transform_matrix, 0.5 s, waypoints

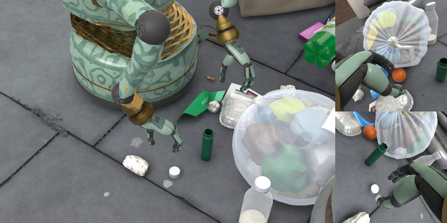R 305 -276 114, 0 0 -100, 94 33 0, 49, tips 13 11 105, 18 70 106, 3 73 105. L 365 -28 174, 3 -38 -92, -100 -8 0, 50, tips 13 -10 105, 18 -71 106, 4 -74 105. Camera 780 -954 1159, -38 55 -74, 82 57 1
right matrix: -0.334 0.943 -0.002 0.305 0.943 0.334 -0.005 -0.276 -0.004 -0.004 -1.000 0.114; gripper: 0.049; thumb: 0.013 0.011 0.105; index: 0.018 0.070 0.106; middle: 0.003 0.073 0.105
left matrix: 0.073 -0.997 0.027 0.365 -0.921 -0.078 -0.383 -0.028 0.384 0.003 -0.924 0.174; gripper: 0.050; thumb: 0.013 -0.010 0.105; index: 0.018 -0.071 0.106; middle: 0.004 -0.074 0.105

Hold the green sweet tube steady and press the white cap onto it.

right matrix: -0.656 0.755 -0.003 0.339 0.755 0.656 0.001 -0.270 0.003 -0.001 -1.000 0.054; gripper: 0.054; thumb: 0.013 0.006 0.105; index: 0.018 0.072 0.106
left matrix: 0.104 -0.984 0.142 0.366 -0.596 -0.176 -0.784 -0.111 0.796 -0.003 -0.605 0.077; gripper: 0.055; thumb: 0.013 -0.005 0.105; index: 0.018 -0.072 0.105; middle: 0.004 -0.073 0.105
